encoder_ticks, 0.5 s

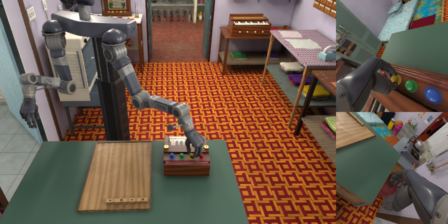R joints -34 10 32 114 12 -89 -26, 440 -117 998, 0 0 -100, 86 50 0, 64, tips 15 7 125, 24 86 125, 6 86 125, -10 40 66, -22 39 59. L joints 78 38 -8 61 7 -64 -1, 265 746 932, 0 -6 -100, -34 -94 5, 12, tips 15 -31 124, 25 -59 126, 6 -56 124, -10 -43 55, -22 -42 51. Torso joints 709. Base. Camera 1244 1050 1890, -75 -34 -56, -41 91 0
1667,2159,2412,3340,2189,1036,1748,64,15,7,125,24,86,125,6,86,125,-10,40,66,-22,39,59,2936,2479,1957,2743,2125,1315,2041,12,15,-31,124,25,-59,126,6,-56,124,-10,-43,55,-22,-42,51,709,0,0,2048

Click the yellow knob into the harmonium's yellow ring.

1666,2158,2412,3339,2189,1038,1748,64,15,8,125,24,86,125,6,86,125,-10,40,65,-21,39,59,2935,2482,1957,2739,2125,1315,2042,18,14,-27,125,25,-63,126,5,-60,125,-10,-43,55,-21,-42,51,709,0,0,2048
